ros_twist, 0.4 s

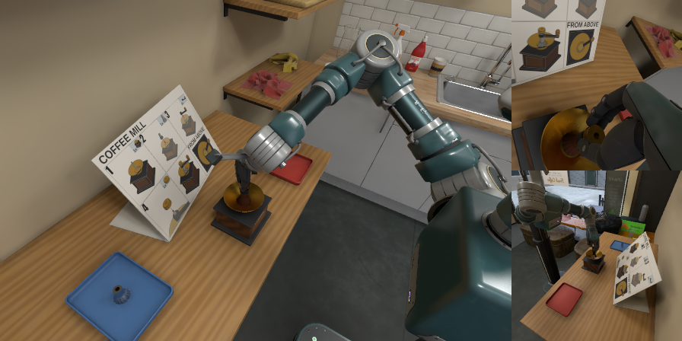R 522 -75 169, 0 0 -100, 66 -75 0, 20, tips 22 29 124, 23 62 125, 6 65 126, -10 40 62, -21 39 56. Base. Camera 295 365 675, 30 -67 -68, -87 -48 9

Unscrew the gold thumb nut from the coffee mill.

twist: {linear: {x: -0.002, y: 0.004, z: 0.001}, angular: {x: -0.01, y: -0.01, z: 1.89}}
gripper: {position: 0.003}
thumb: {thumb_x: -0.008, thumb_y: 0.006, thumb_z: -0.002}
index: {index_x: 0.000, index_y: -0.001, index_z: -0.003}
middle: {middle_x: 0.000, middle_y: -0.005, middle_z: -0.002}
ring: {ring_x: 0.000, ring_y: 0.002, ring_z: -0.006}
little: {little_x: -0.001, little_y: 0.000, little_z: -0.004}
cmd_vel: {linear: {x: 0.000, y: 0.000}, angular: {z: 0.003}}
